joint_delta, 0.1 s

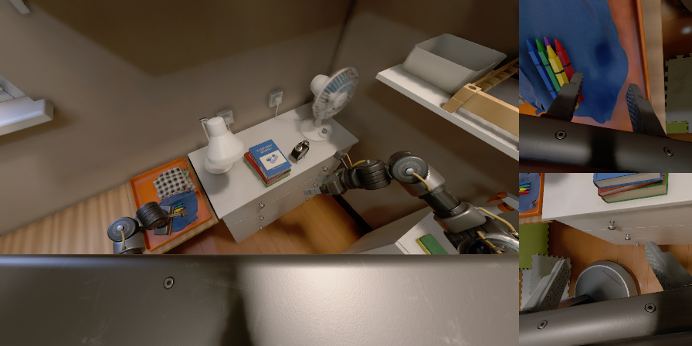R joints 22 47 -30 118 -69 -17 84, 433 -209 249, 23 60 -76, 69 -65 -30, 90. L joints -8 6 28 103 -73 -82 -38, 338 388 63, 15 11 -98, -99 -5 -16, 52. Torso joints 943. Base. Head 0 58. Camera 119 0 844, 53 0 -85, 0 -100 0

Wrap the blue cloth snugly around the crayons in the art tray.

L474546434519531529486496 B500500500
